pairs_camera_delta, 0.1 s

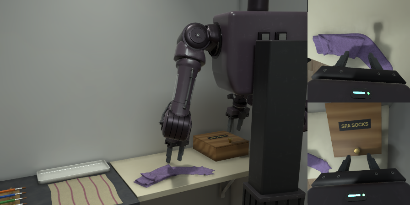R 412 135 1555, -9 91 41, 91 -10 41, 50. L 94 262 1402, -15 97 20, 77 -1 64, 61. Base. Camera 601, -1 -98 -20

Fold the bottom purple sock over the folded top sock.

R: position x=+0 y=+0 z=+0 rotation rx=+0.0 ry=+0.0 rz=-0.1 | L: position x=+28 y=-2 z=+0 rotation rx=+1.0 ry=+7.9 rz=+0.2 grip=-3 | base forward=+0 left=+0 turn_left=+0.0
